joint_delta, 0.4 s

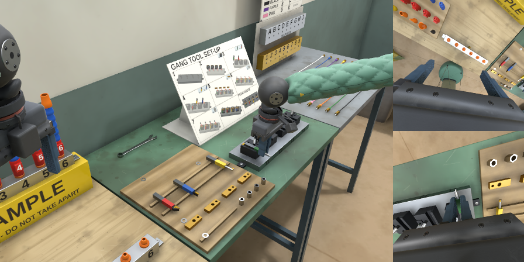R joints 55 100 -66 120 -92 75 -141, 511 -643 919, 4 -1 -100, 30 95 0, 11. L joints 107 28 -88 98 -74 98 -109, 743 5 1207, 0 0 -100, 0 -100 0, 110. Torso joints 642. Camera 350 268 1559, 33 -78 -53, -92 -40 0

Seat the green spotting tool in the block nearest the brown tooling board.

R499486506485515524494496 L500501500501500500500500
